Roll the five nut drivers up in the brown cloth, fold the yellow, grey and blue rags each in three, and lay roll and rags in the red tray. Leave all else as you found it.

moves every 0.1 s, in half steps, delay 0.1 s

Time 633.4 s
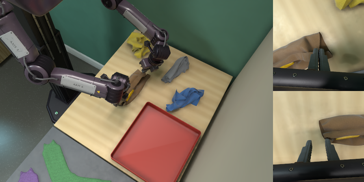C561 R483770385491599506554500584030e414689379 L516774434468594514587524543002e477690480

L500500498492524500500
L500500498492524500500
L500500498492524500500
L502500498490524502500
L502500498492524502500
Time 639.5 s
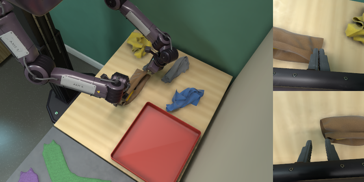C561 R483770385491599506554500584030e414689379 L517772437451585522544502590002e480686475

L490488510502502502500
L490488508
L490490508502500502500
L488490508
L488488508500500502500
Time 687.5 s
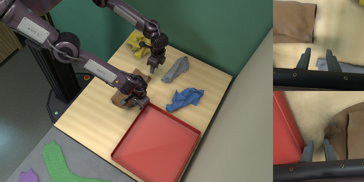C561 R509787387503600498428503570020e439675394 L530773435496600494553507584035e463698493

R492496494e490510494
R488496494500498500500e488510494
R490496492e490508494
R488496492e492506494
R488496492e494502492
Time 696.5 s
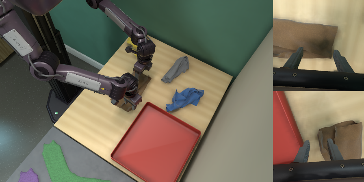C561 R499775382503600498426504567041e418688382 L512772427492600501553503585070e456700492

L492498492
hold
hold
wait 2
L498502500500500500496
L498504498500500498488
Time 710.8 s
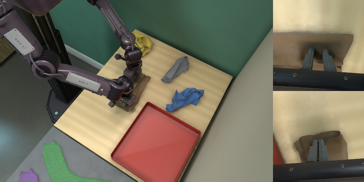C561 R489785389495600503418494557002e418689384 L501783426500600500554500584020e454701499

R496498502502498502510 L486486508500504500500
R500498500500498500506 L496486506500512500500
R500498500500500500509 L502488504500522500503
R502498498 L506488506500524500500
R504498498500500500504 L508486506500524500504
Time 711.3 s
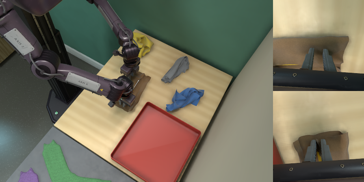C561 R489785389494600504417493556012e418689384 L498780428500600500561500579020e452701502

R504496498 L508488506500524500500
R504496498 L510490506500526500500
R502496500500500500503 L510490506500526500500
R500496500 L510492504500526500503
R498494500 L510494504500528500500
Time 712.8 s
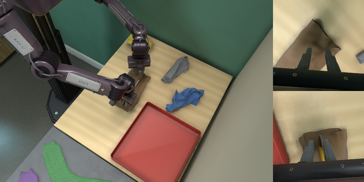C561 R490779388493600504417492556022e418688383 L509775432500600500599500510032e461699501

R500492496498498496503 L512498502500530500500
R502492496 L512498502500530500500
R506492496498498498500 L510498500500530500503
R510494492498498496500 L510500500500530500500
R512494490498498496505 L512498500498528498500
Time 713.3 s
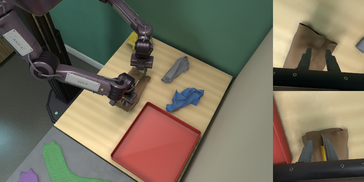C561 R491777387496600503417495555028e418688383 L513775432500600500598500482032e467698500

R512494490 L510498502498528500500
R512494490498498498500 L510498500500530500500
R512494488498498496500 L508498500500528500500
R512496488498500496503 L508498500500524500500
R510496490 L504498500500520500500
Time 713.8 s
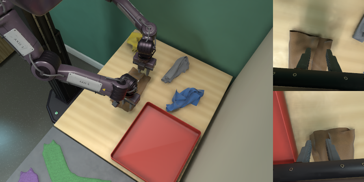C561 R495776384498600501416498554033e419687381 L516775431500600500591500458035e472696500

R506496496 L502498500500514500500
L500498500
hold
hold
hold
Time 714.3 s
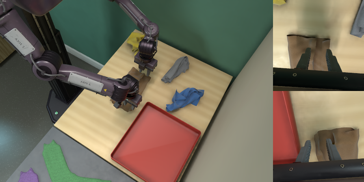C561 R497776382499600500416499554036e421686381 L517775431500600500584500447035e475695499

hold
R498500500500498498500 L502500500500500498500
R498500498498498498500 L504502498
R500500498498500498500 L508506496
R500502498 L510508492498500498503
R500504498498500498500 L512508492
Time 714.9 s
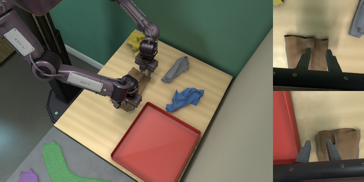C561 R498776382501600500415501553036e420686381 L519776430501600500585499447035e476694499

R502502498498500496497 L512510494498500496500
R500502498498500496500 L512508494
R498504498498500496500 L510508496498500496500
R500504498 L506510496
R500504498498500498500 L504510498498500498500
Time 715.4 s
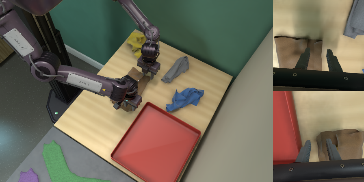C561 R498778381503600498415504553035e419686380 L523779429503600498584496447038e478693498

R500504500498500498500 L502510498498500498500
R498504500498500498500 L500510500
R496506500 L498512500500500498500
R496506502 L496514500
R498506502 L498514502
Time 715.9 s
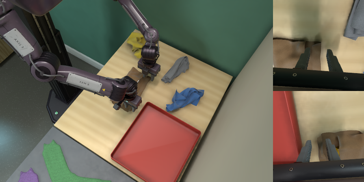C561 R498780381504600497415506553033e419687380 L523783428505600497584495447038e479692497

R498506500 L498514502
R498508500 L498512502
R498508500 L498510500
R498506502 L498506500
R496506502 L498502500500500500497
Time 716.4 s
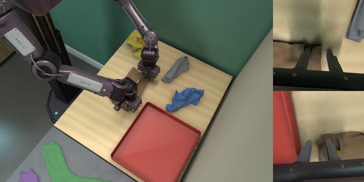C561 R499782381505600497416506553033e420686381 L523787428505600497584495447038e480692496

R496506502 L498500500500500500497
R498508500
R498508500 L500498500500500500495
R498506500 L502498498500500500495
R498504502 L502498498
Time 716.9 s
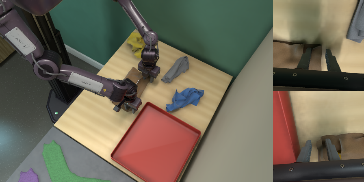C561 R499785381505600497415506553033e421686382 L524787428505600497584495447030e480692495

R498502502500500500497 L502496498500500500497
R496500500 L502496498
L500496498500500500497
L500496500
R498498500500500500492 L502492500500500498497
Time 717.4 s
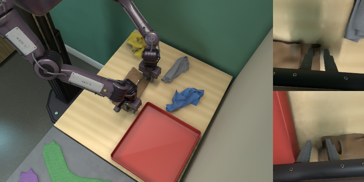C561 R499786381504600497415505553030e422686382 L525787427504600497584495447024e481691494

L502492500
R498496502500500498497 L502494500
L502496500
R496498500500500500497 L502496498500500500496
L502496498
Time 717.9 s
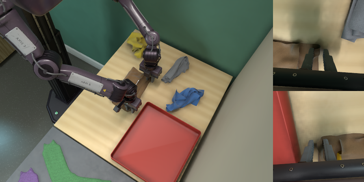C561 R499786381505600497416506553019e421686382 L526786427505600498584494447017e481691494

L502496500
hold
hold
L500498500
hold
hold
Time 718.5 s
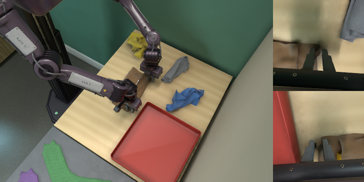C561 R499786381505600497415506553019e421686382 L527786427505600498584495447017e482691493

hold
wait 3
R498498502500500500497 L498498502498500500497
R496498502500500500494 L496500502498500500495
R496498502
R496500502500500500494 L496500502
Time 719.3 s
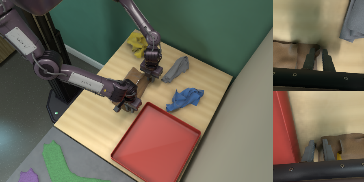C561 R499786381505600497415506553015e421686382 L527786427505600497584494447017e482691494

R496500502 L496500502500500500497
R496498502500500500497 L496500502500500502495
L496498502
R494498502500500500497 L496498502
hold
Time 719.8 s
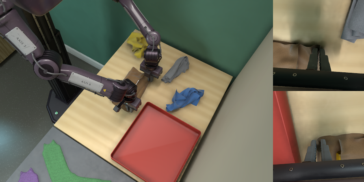C561 R498786381504600497415505553010e421686382 L526786427504600497584495447004e481691493

R496498500 L496498502
hold
R498498502500500500495 L498498502500500500495
L498498502
hold
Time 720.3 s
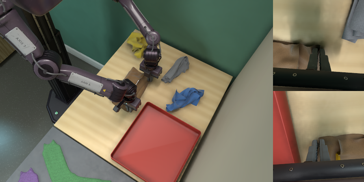C561 R498786381504600497415505553002e421686382 L526786427504600497584495447004e481691494

R496500500
hold
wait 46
L496500502
hold
hold
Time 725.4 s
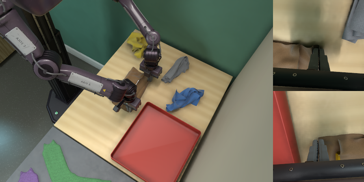C561 R498786381504600497415505553002e421686382 L526786427504600497584495447002e481691494

hold
hold
L498498500
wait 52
R496498500502502500500 L500496500
R496494500502502502500 L500492500502500502500
R498492500502500504500 L502490500
R500490500502500504500 L502490500502500502500
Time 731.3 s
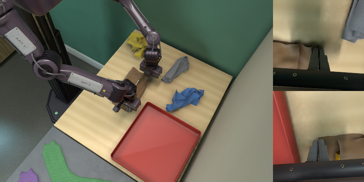C561 R498786381504600498416504554002e421686382 L526786427503600497584496447002e481691493

R498490500502500502500 L500490502504500504500
R496490500502500502500 L500488502
R496490500502500504500 L500488502502500502500
R496488500504500504500 L498488502502500504500
R496488502504500504500 L498488502504500504500
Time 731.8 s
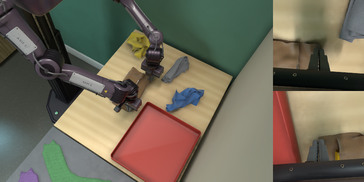C561 R498784381500600500416500554002e423685382 L527783427501600500584499446002e482690491

R496490500502500504500 L498488502504500504500
R494488500502500504500 L496488504
R494488500 L496488504502500504500
R492488502502500502500 L498488506
R490488502502500504500 L498488504502500504500
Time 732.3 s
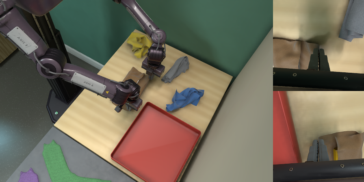C561 R497781381497600502416496554002e425684382 L526781427497600502584504446002e483689490

R492488500502500504500 L496488506504500504500
R492488500502500504500 L496488506
R490488502502500504500 L496488504502500502500
R492490502 L496490506502500502500
R492494500500500502500 L496492504502500502500
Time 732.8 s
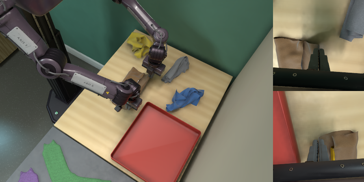C561 R496778381494600505416492554002e425683382 L526778428494600504584507447002e483689489

hold
hold
R496498500
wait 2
R494496500 L496496504
R492496502500500502500 L494494506
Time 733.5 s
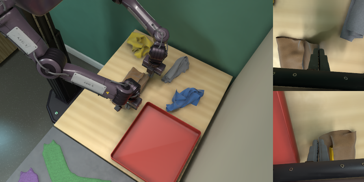C561 R496778381493600505416491554002e425683382 L526777428493600505584509447002e484688488

R490494502 L492492506502500502500
R488492504500500502500 L492492508
R486492504 L492490508502500502500
R488490504502500502500 L490490510
R486490504502500504500 L488490508502500502500
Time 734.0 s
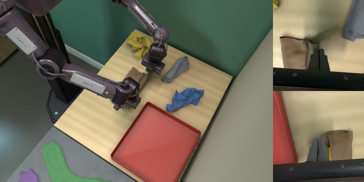C561 R494776382492600505416490553002e424684382 L524776430491599505584510447002e483689489

R486492504 L488492510
R488492504500500502500 L490492508502500502500
R488492504500500504500 L490492510502500502500
R488492506 L490490508502500502500
R488492506500500502500 L490492508502500502500
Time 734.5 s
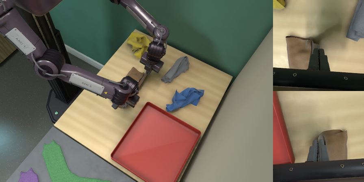C561 R492774384489599507416487553002e423685382 L522774431490599506584512447002e481690489

R486494504502500502500 L490492508502500502500
R488494504 L490492508502500502500
R488492504500500502500 L490492508
R488492504 L490494510
R488494504 L490494508502500500500
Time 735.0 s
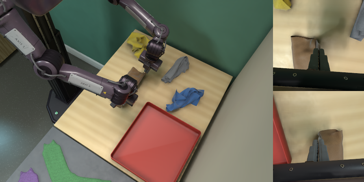C561 R489773385488599508417485553002e422686382 L520772433488599507583514447002e480691489

R488494504500500502500 L490492508502500502500
R488494504 L490492508
R490494504500500502500 L490494508
R490494504 L490494508502500500500e488504494
R490492504 L492494508e486506492
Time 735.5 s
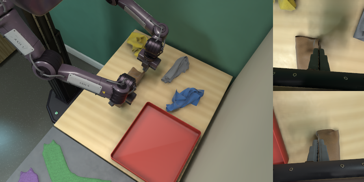C561 R487772386487599509417484553002e421687383 L518771434487599508583515447002e478692490

R488494504500500502500 L492494506502500502500e488504494
R488494504 L490494506e490502494
R490494504500500502500 L492494506e490502496
R492496502 L492494508e490504498
R492496502 Le492502496
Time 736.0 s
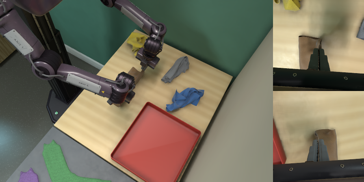C561 R485770387486599509417483553002e420687383 L516770435486599509583517447002e473694489

L496496504
R494498500
hold
hold
R496498500 L498498504502500500500
R494496502500500502500 L496496504e494500496
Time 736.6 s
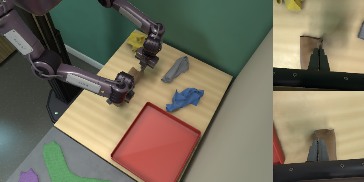C561 R485770388486599510417483553002e419688383 L515769436486599509583517447002e471695489

L494496504e488504496
R492494502 L492494506e490502496
R492494502 L494494506502500502500e496500494
R492494502500500502500 L494494506e498498494
R492494504 L492494506e496500496
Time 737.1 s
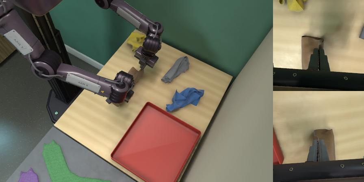C561 R484769389485598510417482553002e419688384 L514768436485598510583518447002e467696488

R492494504 L492494506e492502496
R492494504500498502500 L492494506502500500500e492502496
R492492504e502504514 L492492506e492500494
R492492504e498512530 L492494506502502502500e494500494
R490494504e496514534 L492494506e496498494
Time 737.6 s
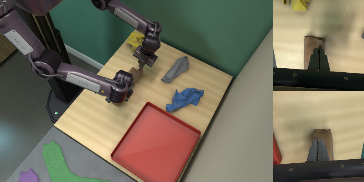C561 R483768389484598510417481552002e419689385 L512767437484598510583519448002e464697487

R492494504500500502500e498510530 L494492504
R492494504e500506524 L494494506
R490494504e500504518 L492496506502500502500
R492494502e500504516 L492494504
R492496502e500502512
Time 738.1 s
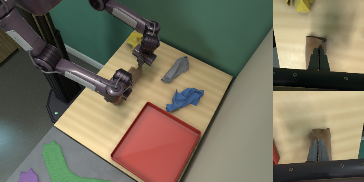C561 R481767391483598511417480552002e417692393 L511766438483598511582521447002e461697485

R494496502500500502500e502500508 L496496504
hold
hold
hold
R496498502498500500500 L496498502
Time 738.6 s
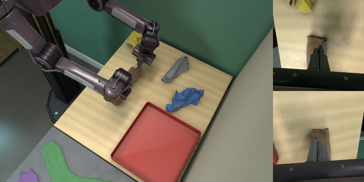C561 R480766391482598511417479552002e417693396 L510766439482598512582521447002e460697485

R492498502498500498500e490506506 L494500504500500498500
R490500504496500496500e482510510 L492500506498500496500
R488500508496500496500e478510508 L490500508498500496500e488508520
R486502508496500496500e476510504 L488502508496498494500e488508524
R486502506496500494500e474510502 L488504508496498494500e494506524
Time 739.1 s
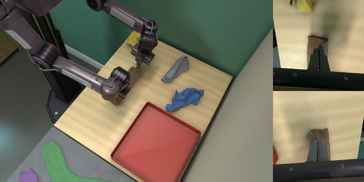C561 R479767392484598510417482553002e413695399 L509766439484598511583519447002e457698487

R488504506496500494500e474510498 L490506508496500494500
R488504506496500496500e474508498 L490506506
R488504506496500496500e474508496 L490504506498500496500
R490504506496500494500e472506492 L490504506496500494500
R488506506496500494500e472506492 L488506508496500494500
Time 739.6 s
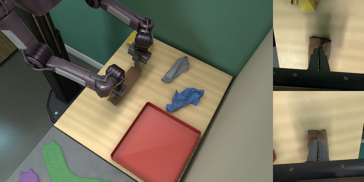C561 R476768393489599506416487553002e405698400 L506768441489599508584513447002e455700493

R488506506496500494500e474506490 L488506508496500494500
R490506506496500494500e478504486 L490506508496500494500
R490506506496500494500e478502484 L492506506496500494500
R490508504496500494500e480498482 L492508506496500496500
R490508504496500496500 L490508506496500496500
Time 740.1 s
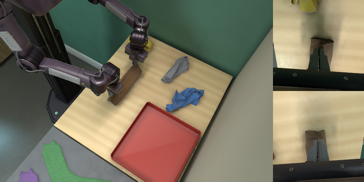C561 R474770395494600503416494554002e397700397 L504770443495600504584507447002e454701502

R490508504496500496500 L492508506496500494500
R490510506496500494500 L492510506496500494500
R490510504496500494500 L492510506496500494500
R490510504496500494500 L492510506498500494500
R492510504498500494500 L492512506498500494500
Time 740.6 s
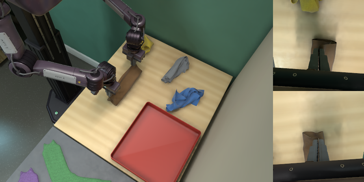C561 R472773396499600499416500554002e391699392 L502772444499600500584501447002e456700511

R492512504498500494500 L492512504496500494500
R494512502496500494500 L494510504496500494500
R494510502496500494500 L494510506496500494500
R494510502496500496500 L494510506496500496500
R494510502496500496500 L494510504496500496500
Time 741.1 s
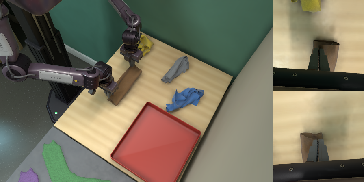C561 R470776397505600497416506554002e387698386 L500776445505600498584495447002e459699519

R494510502498500496500 L496510502496500496500
R494510500498500496500 L496510504498500496500
R496510502496500494500 L496508504498500494500
R496508500 L496508504498500494500
R496508500498500496500 L496508502496500496500
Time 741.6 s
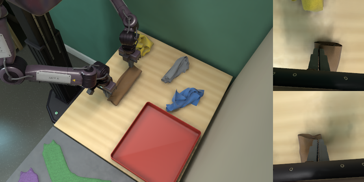C561 R469779398509599494416511553002e385697382 L499779445508600495584490447002e461697524

R496508500498500496500 L498508502498500496500
R496506500 L498506502498500496500
R498504500498500498500 L498504502
hold
hold
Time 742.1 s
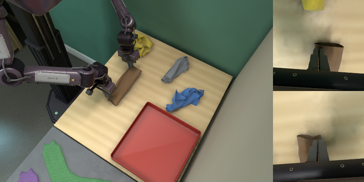C561 R469780398511599493416513553002e384696380 L499781446511599493584487447002e463696526

hold
hold
R496500500
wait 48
R498498500498500500506 L498498502500500498510
R496498502 L496498502500500498506
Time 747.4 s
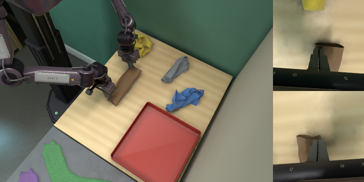C561 R469781398512599492416514553002e384696380 L499781446511599493584487447002e463696526

R494500502500500500509 L494500502500500500509
R494500504 L494500502
R494500504500500500504 L494500502500500500506
R494500504 L494500502
R494502504500500500505 L492500504498500500511
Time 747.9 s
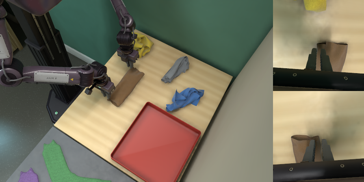C561 R468781398511599492416514553015e383696380 L498781446512599493584486447015e463695527

R492502506 L492500504
R492500506 L492500506
R492500504 L492502506
R492504504 L490502506
R490504506 L490502506
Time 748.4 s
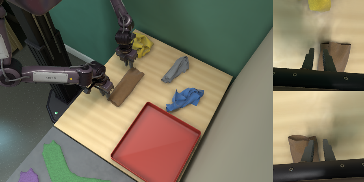C561 R466782400511599492416514553020e382696379 L496782447512599492584486447020e462695529

R490504506 L490504506500500498503
R490502508 L490504506
R490500506500500498503 L490502506500500500500
R488498504 L490498508
R486496502500500500504 L492494510500500500504
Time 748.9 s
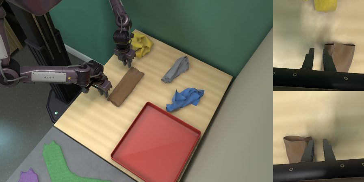C561 R464783401512599492417515553020e380695379 L494783449512599492584486447021e462694531

R486494500 L494492512
R488492498 L498492512
R490490496504500502500 L502490510500500504500
R494490492508500504500 L504490508500500508500
R496488490510500506500 L504490506502500510503
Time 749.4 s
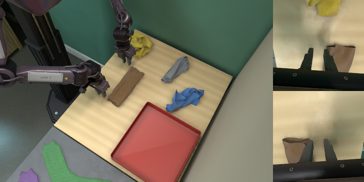C561 R461781400511599494416512553024e377695378 L494780452510599492584487447024e461694533

R496488490510500506503 L508488506502500512500
R498488488510500504500 L510486506502500512500
R498486486510500504504 L512486506502502512500
R500484484510500506500 L514484504500500510500
R502484484510498506500 L516484502500500510503
